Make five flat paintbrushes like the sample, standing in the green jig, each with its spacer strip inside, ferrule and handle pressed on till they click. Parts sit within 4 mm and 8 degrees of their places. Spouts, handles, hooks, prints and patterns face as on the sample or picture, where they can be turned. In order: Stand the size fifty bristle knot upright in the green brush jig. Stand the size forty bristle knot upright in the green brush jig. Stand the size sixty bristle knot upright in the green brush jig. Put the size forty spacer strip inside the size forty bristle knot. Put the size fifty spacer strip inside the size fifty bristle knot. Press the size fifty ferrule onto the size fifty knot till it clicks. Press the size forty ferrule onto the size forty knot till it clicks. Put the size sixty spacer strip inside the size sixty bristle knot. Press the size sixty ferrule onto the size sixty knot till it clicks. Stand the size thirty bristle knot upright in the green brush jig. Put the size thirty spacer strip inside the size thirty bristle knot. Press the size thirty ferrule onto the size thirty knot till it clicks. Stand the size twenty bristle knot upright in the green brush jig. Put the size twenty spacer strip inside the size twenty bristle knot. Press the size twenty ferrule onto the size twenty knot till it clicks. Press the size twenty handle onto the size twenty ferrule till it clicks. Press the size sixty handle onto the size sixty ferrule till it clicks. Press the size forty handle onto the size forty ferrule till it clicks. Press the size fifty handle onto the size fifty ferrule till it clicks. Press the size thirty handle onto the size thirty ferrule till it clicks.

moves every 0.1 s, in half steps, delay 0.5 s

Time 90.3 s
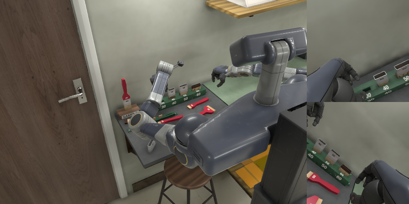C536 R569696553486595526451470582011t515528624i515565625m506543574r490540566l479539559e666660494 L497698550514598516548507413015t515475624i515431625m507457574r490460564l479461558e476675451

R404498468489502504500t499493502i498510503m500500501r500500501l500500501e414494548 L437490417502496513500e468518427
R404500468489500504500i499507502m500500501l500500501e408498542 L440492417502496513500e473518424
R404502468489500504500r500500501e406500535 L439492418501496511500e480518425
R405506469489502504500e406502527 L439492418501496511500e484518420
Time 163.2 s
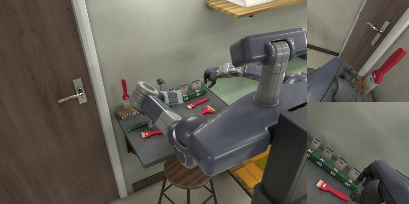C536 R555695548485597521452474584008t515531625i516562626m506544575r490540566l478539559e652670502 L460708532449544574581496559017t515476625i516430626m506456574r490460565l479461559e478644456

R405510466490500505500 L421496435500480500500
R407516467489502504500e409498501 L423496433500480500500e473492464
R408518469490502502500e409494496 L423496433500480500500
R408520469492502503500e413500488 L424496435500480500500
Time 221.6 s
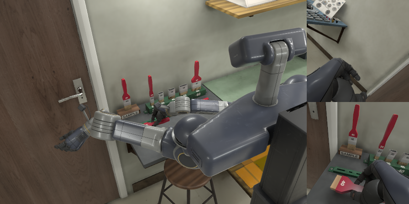C536 R484716503457590493467492594005t515533625i516560626m507544568r490541560l479540555e590697493 L377707464413544523524496597017t515476625i516430626m506456574r490460566l479461559e449645418

R511438520522474490500e506456524
R511440520522474490500e506454524
R512442523523474488500
R515444526525474490500
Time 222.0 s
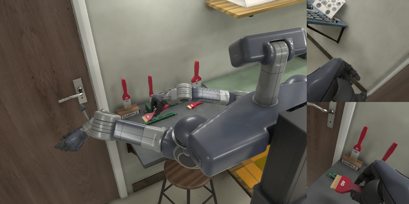C536 R486703506467594500447481582004t515533625i516560626m507544568r490541560l479540554e590688500 L377707464413544523524496597017t515476625i516430626m506456574r490460566l479461559e449645418

R516446530523474491500t502505499
R518448531523476491500
R518450534525476490500
R520454535526476491500
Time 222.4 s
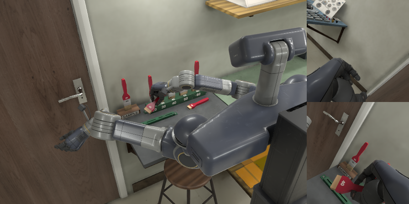C536 R488689512474596510429474566004t515533625i516560626m507544568r490541560l479540554e592678506 L377707464413544523524496597017t515476625i516430626m506456574r490460566l479461559e449645418

R523460541526476491500
R525466545526476491500
R525472548526476491500t500505498e533478510
R525480551526476491500t500506498e535482509
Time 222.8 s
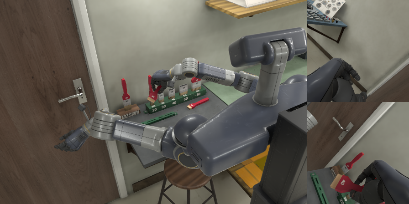C536 R491678519478595524416469545005t516533625i516560626m507544568r490541560l479540554e595670510 L377707464413544523524496597017t515476625i516430626m506456574r490460566l479461559e449645418

R527490552526478491500
R528498553528478492500t499506498i501494498
R528510553528478492500t499505499i501495499
R528520550528478492500
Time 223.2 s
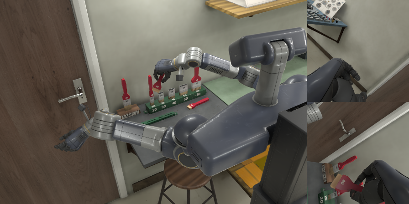C536 R496669529479590539407469522005t517533625i516560626m507544568r490541560l479540554e601664512 L377707464413544523524496597017t515476625i516430626m506456574r490460566l479461559e449645418

R528528548528478492500t500505499
R525536545529478491500
R523542541531478492500e531522495
R523546535529480494500e529524494
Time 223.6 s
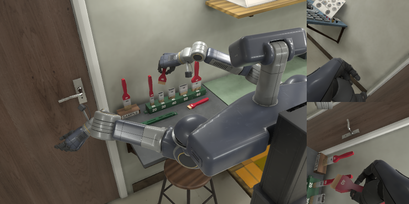C536 R501668542477582553403474499004t516533624i516560626m507544568r490541560l479540554e608662514 L377707464413544523524496597017t515476625i516430626m506456574r490460566l479461559e449645418

R521550531529480494500
R518554528531480492500
R513554522526484494500
R511552515521488494500
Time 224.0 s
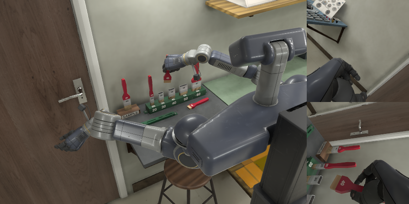C536 R506675553472570566404483478004t516533625i516560626m506544568r490541560l479540554e616666513 L377707464413544523524496597017t515476625i516430626m506456574r490460566l479461559e449645418

R509538508514492496500
R506522502506496500500
hold
hold
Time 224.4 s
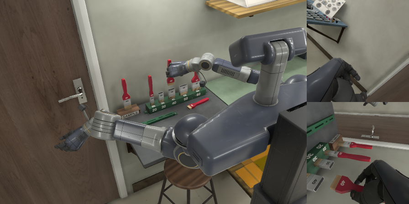C536 R509686561465556575408495461004t516533625i516560626m506544568r490541560l479540554e622672512 L377707464413544523524496597017t515476625i516430626m506456574r490460566l479461559e449645418

hold
hold
R503502497502494504500
R503504497502492507500e507508495
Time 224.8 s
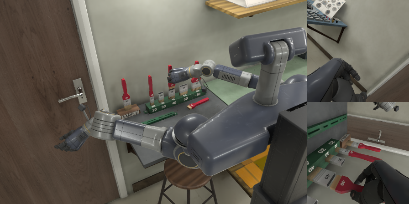C536 R510693563462550578410500456004t516533625i516560626m506544568r490541560l479540554e624677510 L377707464413544523524496597017t515476625i516430626m506456574r490460566l479461559e449645418

R503506500500496506500
R503508500500498503500
R504510498
R503512497t501505498
R503518497
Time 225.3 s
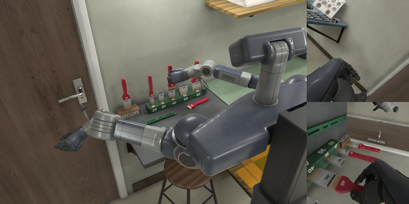C536 R510693563460550577411499455004t516533625i516560626m506544568r490541560l479540554e624678509 L377707464413544523524496597017t515476625i516430626m506456574r490460566l479461559e449645418

R501522498
R501514498
hold
hold
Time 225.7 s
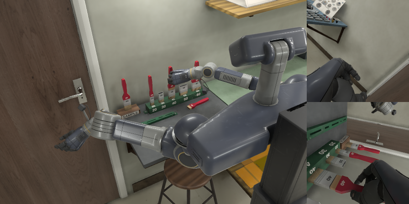C536 R510695563457548576412497453004t516533625i516560626m506544568r490541560l479540554e625680508 L377707464413544523524496597017t515476625i516430626m506456574r490460566l479461559e449644418

R503508497t502510497i501489496
R501514498t503519494i503481492
R503524500t505528489i506473487m500500498r499501498l500500499
R503534500t506533486i506469484m500500497l500501498
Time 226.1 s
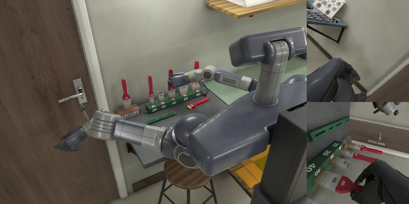C536 R510699563457548577412497453004t516533624i516560626m506544568r490541560l479540554e625682507 L377707464413544523524496597017t515476625i516430626m506456574r490460566l479461559e449644418

R503538500t508533485i507468483r500501497
R501542498t506533485m500500497l500501498
Rm500501498r500501498
Rm500501498
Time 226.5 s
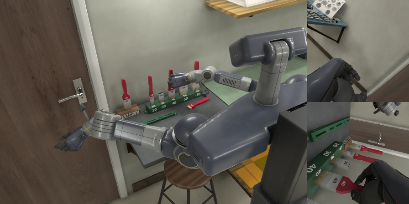C536 R510700563457548577412497453003t515533624i516559625m506544568r490541560l479540554e625683507 L377707464413544523524496597017t515476625i516430626m506456574r490460566l479461559e449644419

hold
hold
R501530498e499494504
R501520498t506525490i505474489
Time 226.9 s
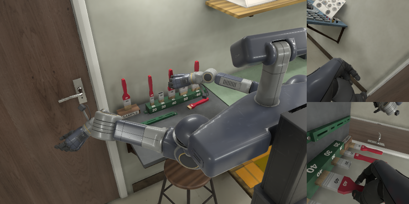C536 R510701562456545578412495453001t512535623i516559625m507544565r490542557l478541552e625685506 L378706464413544523524495597017t515476625i516430626m506456574r490460566l479461559e449645419

R503510500t502509497i502491497
R501504498t500499500i500501500
R501502498t500498500i500502500
Rt500497500i500502500
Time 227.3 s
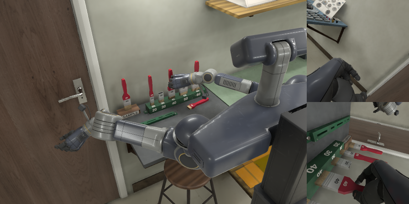C536 R510701563456545578412495453002t511536623i516559625m507545563r490543556l478542551e625685506 L378707464413544523524496597017t515476625i516430626m506456574r490460566l479461559e449645419

Rt500497500i500503500
Rt500497500
hold
Rt502499500m500500502r500498504l500499503
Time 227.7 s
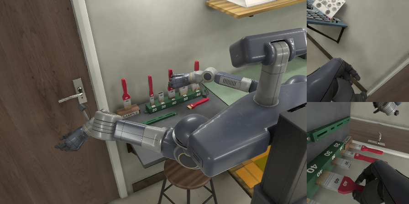C536 R510701563457548577412496453004t511535623i515561626m507545563r490543556l478542551e625683507 L377707464413544523524496597017t515476625i516430626m506456574r490460566l479461559e449645419

R503498497t503496501i499503500m500499507r500499504
R508496491t504495501i500504500m500499505r500497505
R513496482m500499507r500499505l501498503
R520494470497502500500m500500505r500499505l501498503
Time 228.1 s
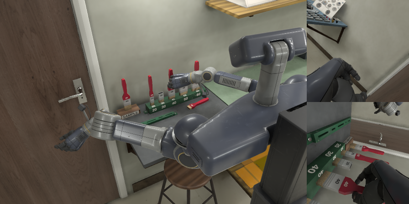C536 R510701563457548576412497453010t510530624i515565626m507545563r490543556l478542551e625683507 L377707464413544523524496597017t515476625i516430626m506456574r490460566l479461559e449645418

R530492459496506499500t501498500i500501500m499500505r500501503l501499503
R537490458491512498500r500500502
R544490461485518495500t500499500l500500502
R549492468481524494500
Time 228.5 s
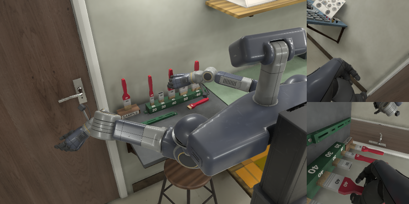C536 R511701562457548577412497453015t514526624i515568626m507544568r490540561l478541555e626683507 L377707464413544523524496597017t515476625i516430626m506456574r490460566l479461559e449644418

R550494469481528494500
R552496471481530494500
R552496471480530496500
R550498472481530497500
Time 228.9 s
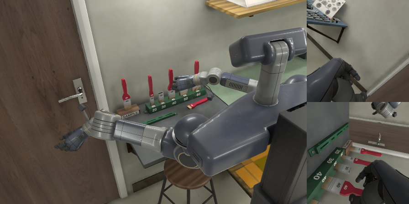C536 R518699553463553576409496459018t515524625i515570626m506544574r490540566l479539558e632685505 L377707464413544523524496597017t515476625i516430626m506456574r490460566l479461559e449644418

R550502472484530497500e507508492
R552504471484532497500e507508492
R552506471484532497500
R550508472486532498500
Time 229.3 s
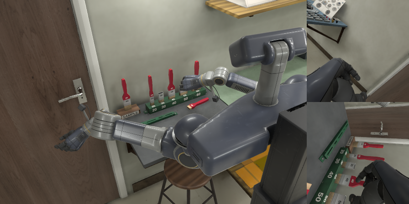C536 R530699547482565574402495480018t515524625i515570626m506544574r490540566l479539559e636689501 L377707464413544523524496597017t515476625i516430626m506456574r490460566l479461559e449645418

R550510472487534500500
R550512472487534500500
R549514474487532500500
R549518474490534499500
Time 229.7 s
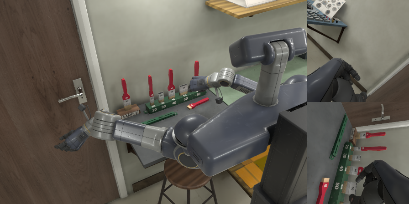C536 R542700540500574567400496504018t515524625i515570626m506544574r490540566l479539559e638692498 L377707464413544523524496597017t515476625i516430626m506456574r490460566l479461559e449645418

R549520474492534501500
R546524474492534501500e503518481
R545528475493534499500e503518481
R544530477494534500500e501524474
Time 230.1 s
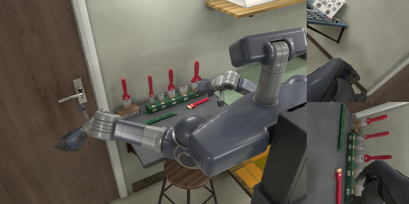C536 R553702534516581557405497530018t515524625i515570626m506544574r490540566l479539559e638696495 L377707464413544523524496597017t515476625i516430626m506456574r490460566l479461559e449645418

R544534477496536502500e502528470
R541538480499536502500
R536542483499534502500
R527544484499526502500
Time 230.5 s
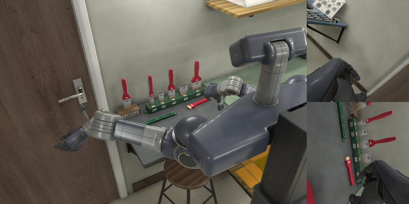C536 R564708528529584545416500554018t515524625i515570626m506544574r490540566l479539559e639701490 L377707464413544523524496597017t515476625i516430626m506456574r490460566l479461559e449645418

R520542489499520502500
R512532495500512500500
R505522497
hold
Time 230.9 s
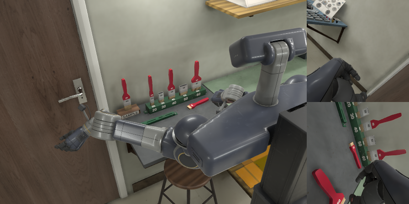C536 R574716523538586534434500575018t515524625i515570626m506544574r490540566l479539559e640707483 L377707464413544523524496597017t515476625i516430626m506456574r490460566l479461559e449645419

hold
hold
R503504500
R503510500499502502500
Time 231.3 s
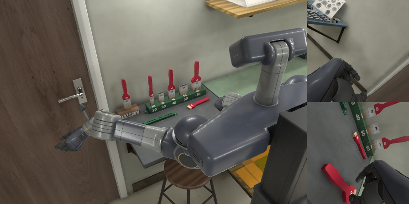C536 R577724521542586528444500583018t515524625i515570626m506544574r490540566l479539559e641712476 L377707464413544523524496597017t515476625i516430626m506456574r490460566l479461559e449645419

R501518498
R501524498
R503526500
R503522500t500505500i500494500
R501516498t500506500i500493500e508498497
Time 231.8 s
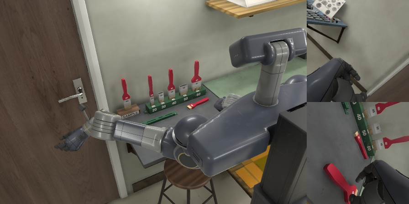C536 R577725521542586529444500583018t515524625i515570626m506544574r490540566l479539559e641712475 L377707464413544523524496597017t515476625i516430626m506456574r490460566l479461559e449645419

R501510498t500506500i500493500
R503504500t500505500i500493500
Rt500504500i501493500
Rt500505500i501492499
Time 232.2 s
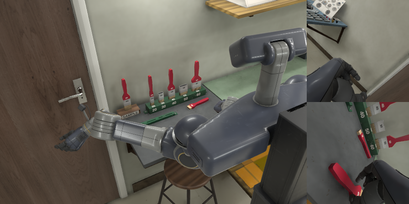C536 R577730521542587528444500583018t515524625i515570626m506544574r490540566l479539559e642714472 L377707464413544523524496597017t515476625i516430626m506456574r490460566l479461559e449645419

Rt500502499i501494498
Rt500507498i501491497m500500499r500500499l500500499
Rt501512496i502487496m501500497r500500497l501500497
R503500497t501513496
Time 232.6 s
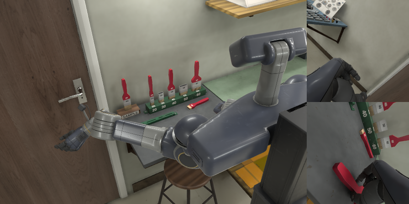C536 R577733521541587528444500583008t515531625i515563626m506544574r490540566l479539559e644713471 L377707464413544523524496597017t515476625i516430626m506456574r490460566l479461559e449645419

R503492497t501511497i502488496m500500497r500500497l501501497
R501480498t501510497m500500497r500500497
R499462502502504504500t501506498i502492497m500500497r500500497l500500498
R497450503502508510500t501504499i501495498m500500497r500500497l500500498
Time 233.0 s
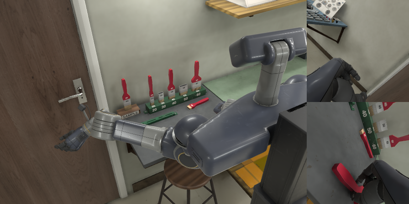C536 R577733521541587528444500583006t515531625i516559626m506544574r490540566l479539559e644713471 L377707464413544523524496597017t515476625i516430626m506456574r490460566l479461559e449645419

R496446507504512517500m500500497r500501498l500501499
R492448512506518524500t500506499i500495499m500500499
R490452515508522528500t500507499r500502500
R487454518508522528500t501508498i501493498
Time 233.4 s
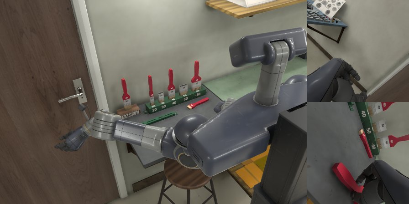C536 R577731521541587528444500583005t515532624i516559626m506544570r490540562l479540555e643713472 L377707464413544523524496597017t515476625i516430626m506456574r490460566l479461559e449645419

R484456518508522528500t501508498i501492498m500500499
R483458520509524529500t501509497i502491497m500500498r499501499l500500499e476492524
R483460523509524529500i502490497r499501498l500501498
R482462524508522528500i501491497m500501498r500501498
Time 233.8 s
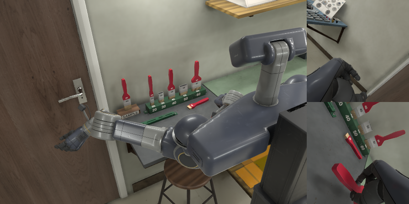C536 R576720523533591527453491588006t515531625i516559626m507544567r490541559l479540554e638713475 L377707464413544523524496597017t515476625i516430626m506456574r490460566l479461559e449645419

R479464524508522528500t500505498i500494498m500500499r500500499
R479466524508522528500t500505499i500495499m500500501r500499501l500499501
R478468526508524528500m500499502r500499502l500499502
R477470527509524529500t501506499m500500502
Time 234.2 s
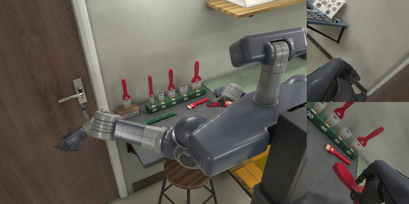C536 R571710527517595528473477594005t515532624i516559626m507544566r490542559l479541554e633713479 L377707464413544523524496597017t515476625i516430626m506456574r490460566l479461559e449645419

R475474529509522529500m500500502
R472476529509522529500
R472478529509522529500e473488516
R472480529508522528500
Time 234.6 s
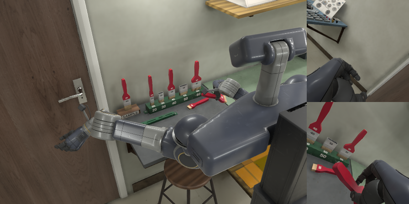C536 R566702533501595531496469595006t515531624i516559626m507544565r490542558l478541552e627711484 L377707464413544523524496597017t515476625i516430626m506456574r490460566l479461559e449645419

R471482531508522528500
R471484531509522529500
R471486531509524529500
R470488532508524528500
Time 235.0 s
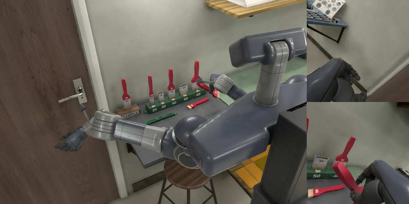C536 R559696540487591538520465591006t515531624i515560626m507544567r490542559l478541554e620709487 L377707464413544523524496597017t515476625i516430626m506456574r490460566l479461559e449645418

R468492534508522528500
R470494532509522529500
R470494532508522531500e468486509
R468496534508522531500e467482511
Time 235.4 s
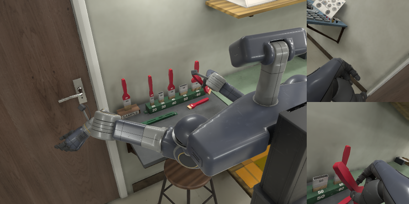C536 R552692547475585547543466584006t515531624i515560626m507544568r490542559l478541554e613707490 L377707464413544523524496597017t515476625i516430626m506456574r490460566l479461559e449645418

R468498534509522529500
R468500531508522528500
R468502531506524529500
R468504531508522528500
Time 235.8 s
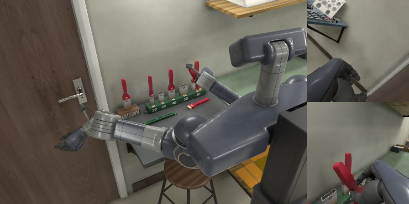C536 R544690555467575557564473572006t515531624i515560626m507544568r490542560l478541554e605705491 L377707464413544523524496597017t515476625i516430626m506456574r490460566l479461559e449645418

R471508528508520525500
R479514521506516521500i501493498r500500501l501500501
R488516514504510514500i501494498
R498512506
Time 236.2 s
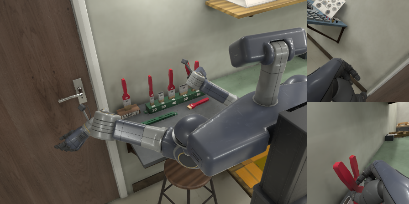C536 R536689564462563568580486558006t515531624i515560626m507544568r490542560l478541554e597702493 L377707464413544523524496597017t515476625i516430626m506456574r490460566l479461559e449645418

R502506501
hold
hold
hold
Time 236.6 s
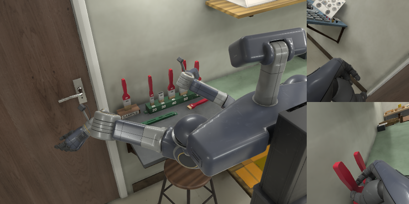C536 R529691570462552576589500545006t515531624i515560626m507544568r490542560l478540554e589698492 L377707464413544523524496597017t515476625i516430626m506456574r490460566l479461559e449645418

R504500498504500498500
R504502498505502497500
R504506498
R503510497501500498500
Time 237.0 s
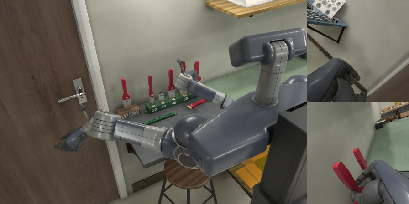C536 R528693571462551578590501543006t515531624i516560626m507544568r490542561l479541555e588698492 L377707464413544523524496597017t515476625i516430626m506456574r490460566l479461559e449645418

R503512497
R503512500
R503518500
R504522498
